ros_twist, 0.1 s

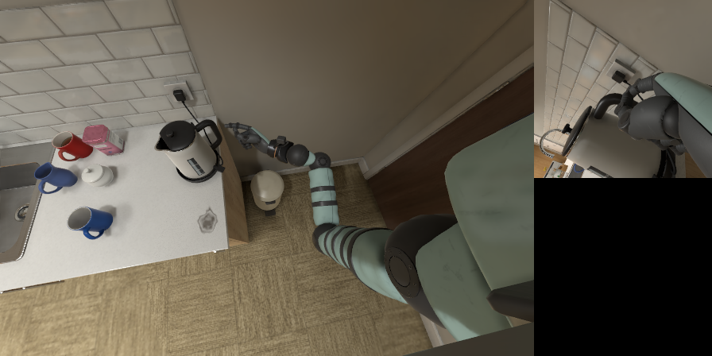R 249 -418 176, 99 11 4, 11 -99 -10, 0, tips 33 78 94, 26 110 121, 5 40 64, -11 37 59, -27 36 54. Base. Camera 190 -55 703, -7 -36 -93, -98 18 0

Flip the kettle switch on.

twist: {linear: {x: 0.015, y: 0.019, z: -0.046}, angular: {x: -0.45, y: 0.41, z: 0.03}}
gripper: {position: 0.000}
thumb: {thumb_x: 0.000, thumb_y: 0.000, thumb_z: 0.000}
index: {index_x: 0.000, index_y: 0.000, index_z: 0.000}
middle: {middle_x: 0.000, middle_y: 0.000, middle_z: 0.000}
ring: {ring_x: 0.000, ring_y: 0.000, ring_z: 0.000}
little: {little_x: 0.000, little_y: 0.000, little_z: 0.000}
cmd_vel: {linear: {x: 0.000, y: 0.000}, angular: {z: 0.00}}
